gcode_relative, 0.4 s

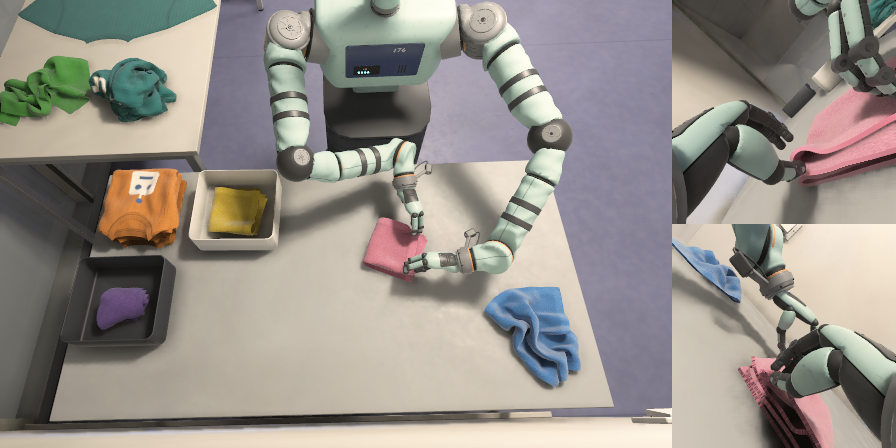R 482 77 796, 51 7 -86, 85 11 52, 0, tips 13 36 103, 19 48 105, 3 47 104. L 595 58 806, 5 -61 -79, -6 79 -61, 26, tips 12 -20 104, 18 -59 105, 3 -59 105. Base. Camera 926 -114 1797, -42 -2 -91, 2 100 -3

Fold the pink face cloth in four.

T1 G91 G1 X0.6 Y-0.2 Z0.5
T1 M100 (thumb) 0.0 -3.6 1.1
T1 M100 (index) 0.5 1.6 0.7
T2 G91 G1 X8.1 Y18.6 Z3.7 A1.0 B0.0 C1.0 S26.0
